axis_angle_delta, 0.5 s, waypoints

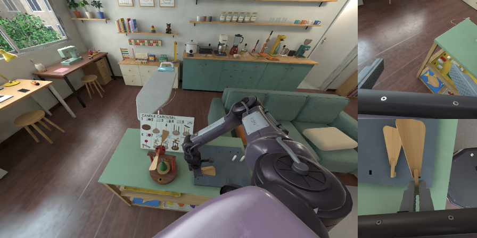R 319 -319 123, -14 -24 -96, -87 50 0, 5. L 240 397 347, 83 -2 -56, 7 -99 13, 110. Base. Head -34 43. Camera 137 -31 874, 60 -42 -69, -56 -83 1

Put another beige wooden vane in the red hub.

right position: 4.3 3.4 8.6; rotation: -0.01 0.01 1.00 33.4; gripper: 0.0
left position: 0.0 0.0 0.0
base: 0.0 0.0 0.0
head: 0.1 0.0
